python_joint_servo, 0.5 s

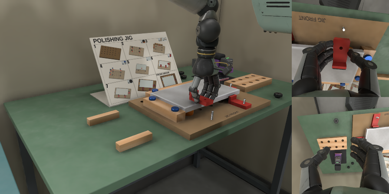R joints 138 67 -126 134 -85 18 52, 382 -332 306, 0 0 -100, -17 99 0, 54, tips 0 -37 145, 23 35 146, 0 34 146, -23 35 146. L joints 90 23 -119 132 -67 -20 116, 308 97 89, 1 -1 -100, -19 98 -1, 34, tips 0 27 144, 23 -25 146, 0 -25 146, -23 -25 146. Torso joints 870. Base. Camera -336 654 405, 83 -43 -36, -45 -89 0
right.servo_j([2.405, 1.176, -2.206, 2.332, -1.475, 0.312, 0.907])
right.gripper.move(0.054)
right.move_thumb(0.000, -0.037, 0.145)
right.move_index(0.023, 0.035, 0.146)
right.move_middle(0.000, 0.034, 0.146)
right.move_ring(-0.023, 0.035, 0.146)
left.servo_j([1.564, 0.395, -2.079, 2.298, -1.167, -0.349, 2.027])
left.gripper.move(0.034)
left.move_thumb(0.000, 0.027, 0.144)
left.move_index(0.023, -0.025, 0.146)
left.move_middle(0.000, -0.025, 0.146)
left.move_ring(-0.023, -0.025, 0.146)
torso.move(0.870)
base.move(0.000, 0.000, 0.000)

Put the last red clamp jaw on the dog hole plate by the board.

right.servo_j([2.405, 1.174, -2.205, 2.332, -1.474, 0.312, 0.908])
right.move_index(0.023, 0.034, 0.146)
left.servo_j([1.521, 0.319, -2.097, 2.358, -1.206, -0.430, 2.159])
left.gripper.move(0.019)
left.move_thumb(0.000, 0.006, 0.137)
left.move_index(0.023, -0.012, 0.143)
left.move_middle(0.000, -0.013, 0.143)
left.move_ring(-0.023, -0.013, 0.143)
